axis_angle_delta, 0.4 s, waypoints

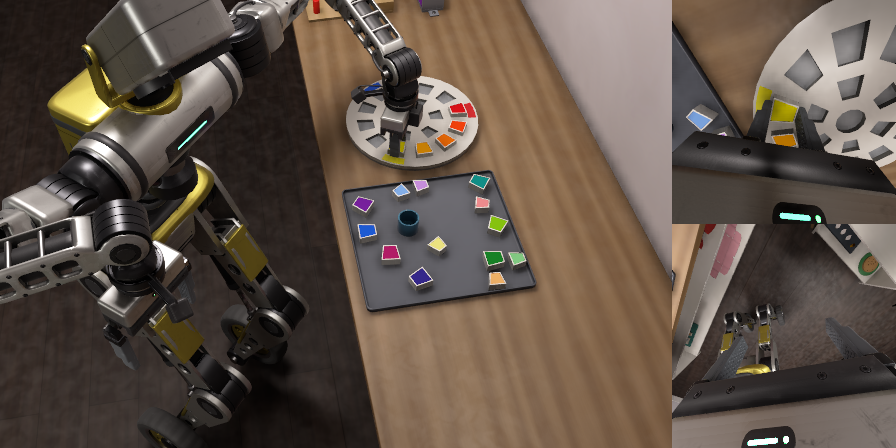R 279 -291 292, 0 0 -100, 0 -100 0, 110. L 281 407 33, 0 0 -100, -19 98 0, 33. Base. Camera 779 -609 1172, -34 52 -78, 85 52 -3

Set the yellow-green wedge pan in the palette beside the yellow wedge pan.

right position: 0.0 0.0 0.0
left position: 0.0 0.0 -0.2; gripper: 4.8
base: 0.0 0.0 0.0
